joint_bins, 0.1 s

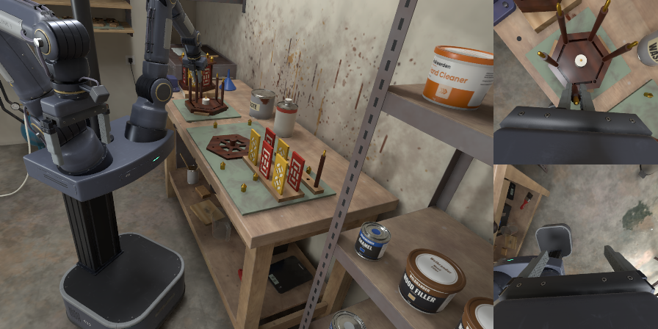R joints 9 -7 3 102 -20 84 -4, 329 -330 1187, 0 0 -100, 0 -100 0, 110. L joints 75 -8 -25 113 2 34 -2, -13 600 1066, -5 34 -94, 98 18 1, 15. Torso joints 577. Base. Camera 897 -729 1546, -35 79 -51, 89 45 10

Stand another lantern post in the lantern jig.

128 128 128 128 128 128 128 255 129 130 128 128 127 126 129 0 128 128 128 128
